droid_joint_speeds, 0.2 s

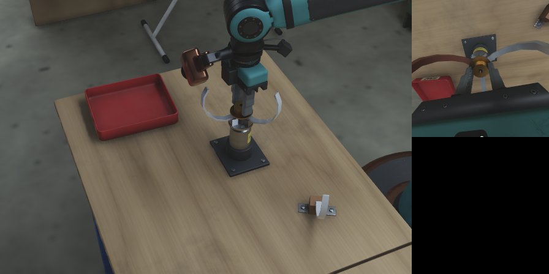R joints 10 -5 108 0 77 -22, 592 -91 155, 0 0 -100, -22 98 0, 33. Camera 906 810 988, -18 -69 -70, -97 25 0

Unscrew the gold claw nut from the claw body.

[0.00, 0.00, 0.00, 0.00, 0.00, 1.66, 0.58]
